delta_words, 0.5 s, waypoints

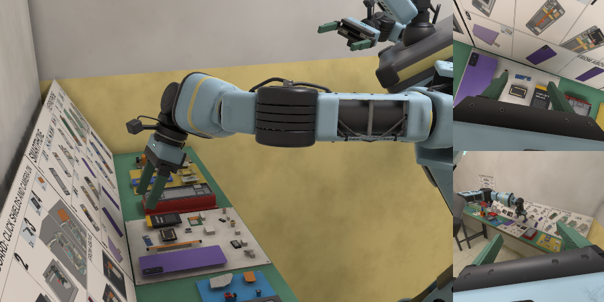R 308 140 1524, -75 7 -65, -63 -37 69, 110. L -183 403 1037, -41 90 -16, -35 0 94, 80. Base. Camera 501, -1 29 96, 100 4 0

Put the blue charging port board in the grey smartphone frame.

R right 0 L left 9 down 58 near 4 ccw 1 B500500500
